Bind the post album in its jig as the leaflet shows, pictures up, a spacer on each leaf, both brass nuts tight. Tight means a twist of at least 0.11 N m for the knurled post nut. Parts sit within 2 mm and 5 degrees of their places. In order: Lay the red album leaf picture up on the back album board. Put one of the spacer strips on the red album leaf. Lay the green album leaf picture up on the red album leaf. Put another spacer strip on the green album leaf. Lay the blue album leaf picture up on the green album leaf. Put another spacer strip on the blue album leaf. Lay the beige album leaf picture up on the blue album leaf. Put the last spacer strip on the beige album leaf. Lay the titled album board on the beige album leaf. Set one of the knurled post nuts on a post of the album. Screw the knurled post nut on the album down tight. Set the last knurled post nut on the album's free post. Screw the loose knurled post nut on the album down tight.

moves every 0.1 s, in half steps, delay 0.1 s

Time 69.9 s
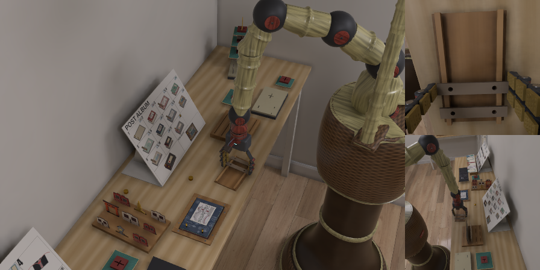C542 R531853590500600500414500551103e553682591

R497452490
R484438468
R475442443500496500500
R459458420500494500500
R450476404500494500500
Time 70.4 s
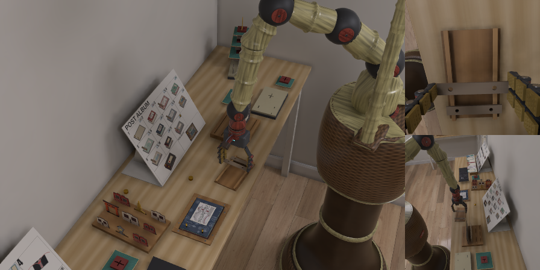C542 R527843584500600500413500550103e558674586

R445490395499494498500
R443496396
R446498397498496501500
R446496397498494504500
R446494397499494503500
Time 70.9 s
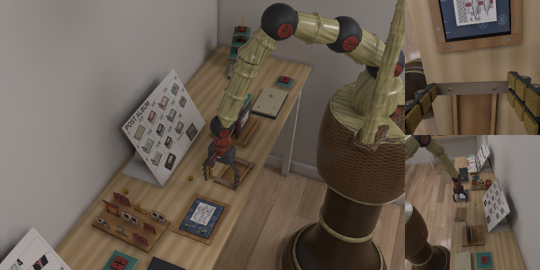C542 R513841558501600501411501546103e558677569

R449496398498494501500
R446498397498494501500
R447502399498494501500
R452504408
R459506420497498502500
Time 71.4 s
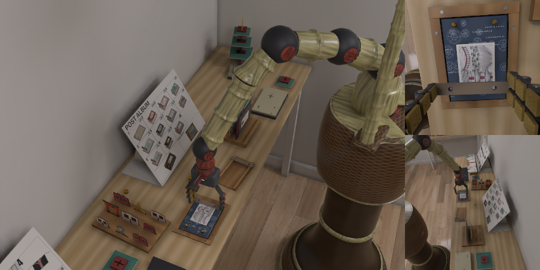C542 R498841531501600501409501541103e557688554

R470510439
R477510456
R490506478499500503500
R499500494
hold
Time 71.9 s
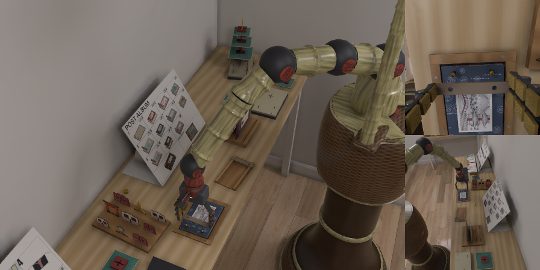C542 R490844516501600500408501540103e556698547

hold
hold
hold
R501500497
R501502493
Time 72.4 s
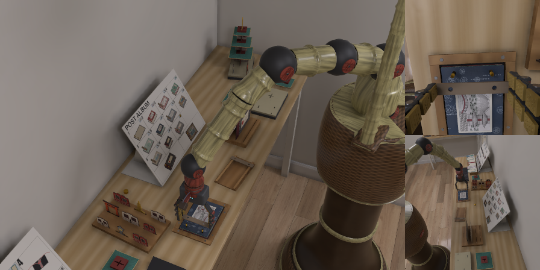C542 R490844516500600500408500540103e556698547

R500504491
R500504491500498500500
R501504493
R498502492
R499502494
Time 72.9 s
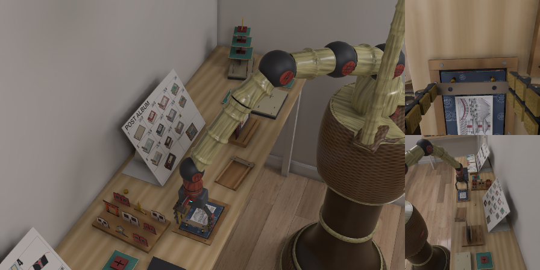C542 R489846514501600500408500539103e556701546

R501504497
R504506500
R503506501
R503506501
R503506501
